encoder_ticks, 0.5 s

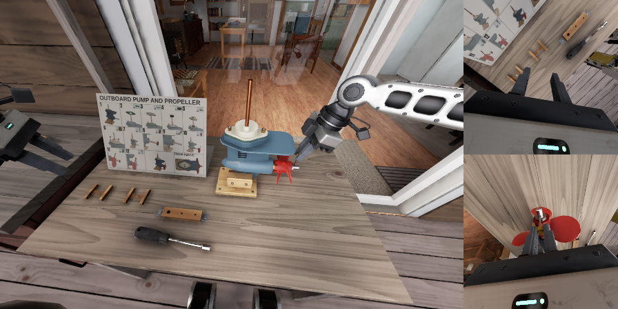R joints 95 48 -99 96 103 -71 -43, 475 -171 174, 2 28 -96, -100 2 -2, 13. L joints 115 101 -103 109 -75 90 -50, 334 435 233, 17 -30 -94, -87 -50 0, 42. Torso joints 374. Base. Head 5 45. Camera 121 8 509, 71 6 -71, 9 -100 0
3129,2590,918,3142,3223,1235,1555,13,3354,3198,878,3288,1195,3068,1476,42,374,0,0,2048,2106,2559

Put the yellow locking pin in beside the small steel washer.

3124,2594,914,3151,3216,1238,1562,0,3354,3198,879,3288,1195,3069,1476,42,373,0,0,2048,2106,2558
